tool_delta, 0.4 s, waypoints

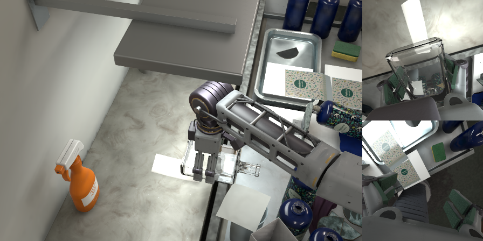R 632 736 1057, 0 100 0, 86 0 51, 112. L 58 843 574, 0 100 -1, 25 0 97, 92. Camera 1032, -1 76 65, 100 1 0

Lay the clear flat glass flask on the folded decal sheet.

R499500500500500500500 L517498499500501499488
